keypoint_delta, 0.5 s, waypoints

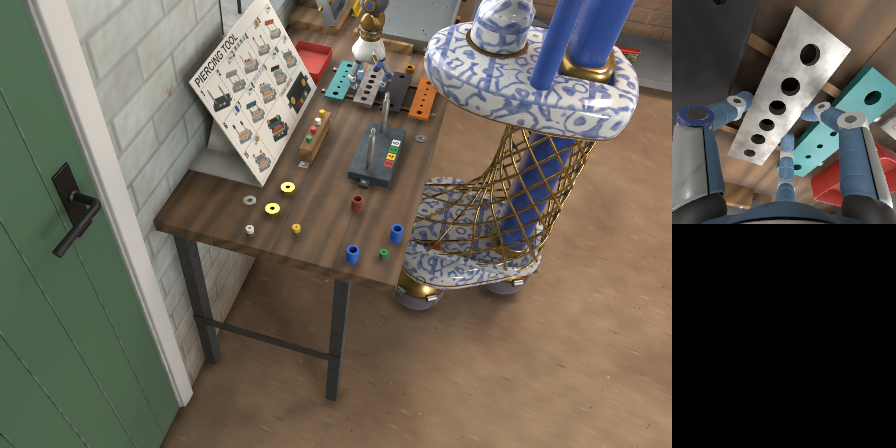R 130 965 1374, -1 100 -1, -96 -1 28, 52, tips 0 -46 147, 19 18 144, -24 19 144. Base. Camera 1745, 4 75 66, 100 -5 0

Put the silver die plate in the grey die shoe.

R503486499485500505517501496t500524494i493478494m504484497 B500500500
